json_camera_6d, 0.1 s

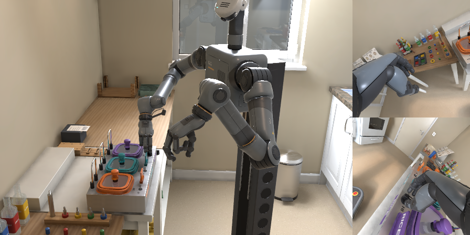R -131 150 1775, 1 96 28, -1 28 -96, 20, tips 17 28 123, 25 66 125, 6 65 125, -13 40 64. L 12 113 1159, -1 93 37, 94 -12 32, 36, tips 17 -20 124, 26 -73 124, 6 -73 124, -13 -40 67. Base. Camera 1767, 1 -93 -36
{"right": {"position": [-0.131, 0.150, 1.775], "rotation": [1.000, -0.005, -0.015, -0.013, 0.285, -0.958], "gripper": 0.020, "thumb": [0.017, 0.028, 0.123], "index": [0.025, 0.066, 0.125], "middle": [0.006, 0.065, 0.125], "ring": [-0.013, 0.040, 0.064]}, "left": {"position": [0.012, 0.113, 1.159], "rotation": [-0.340, -0.351, 0.872, 0.940, -0.117, 0.320], "gripper": 0.036, "thumb": [0.017, -0.020, 0.124], "index": [0.026, -0.073, 0.124], "middle": [0.006, -0.073, 0.124], "ring": [-0.013, -0.040, 0.067]}, "base": [0.000, 0.000, 0.000]}

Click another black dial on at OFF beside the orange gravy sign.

{"right": {"position": [-0.129, 0.120, 1.773], "rotation": [1.000, -0.005, -0.015, -0.013, 0.286, -0.958], "gripper": 0.020, "thumb": [0.017, 0.028, 0.123], "index": [0.026, 0.066, 0.125], "middle": [0.006, 0.065, 0.125], "ring": [-0.013, 0.040, 0.067]}, "left": {"position": [0.013, 0.113, 1.159], "rotation": [-0.340, -0.351, 0.872, 0.940, -0.118, 0.320], "gripper": 0.037, "thumb": [0.016, -0.021, 0.124], "index": [0.026, -0.073, 0.124], "middle": [0.006, -0.074, 0.124], "ring": [-0.013, -0.040, 0.067]}, "base": [0.000, 0.000, 0.000]}
